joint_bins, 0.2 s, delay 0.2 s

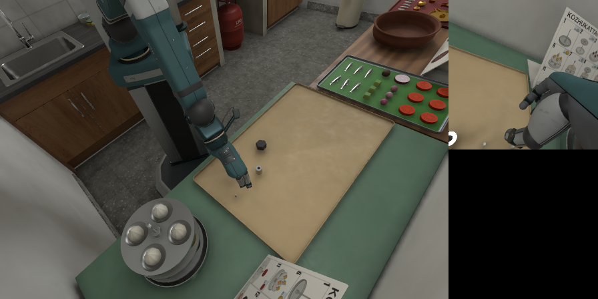R joints -23 45 107 -11 18, 591 254 109, -3 19 -98, 99 15 0, 24, tips 15 20 124, 16 74 125, 7 43 74. Torso joints 731. Camera 931 201 705, -61 3 -79, 23 96 -14

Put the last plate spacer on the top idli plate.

119 133 131 119 129 64 128 128 128 128 128 128 128 128 128 128
